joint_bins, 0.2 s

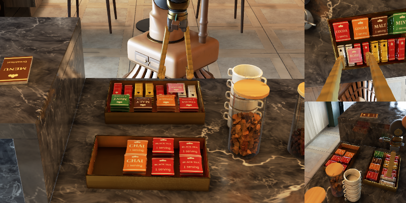R joints -46 24 113 0 43 1, 537 532 114, 0 0 -100, 71 -70 0, 80. Camera 1630 1505 855, -61 -61 -51, -71 71 0

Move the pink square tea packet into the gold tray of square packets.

127 131 130 128 123 129 145
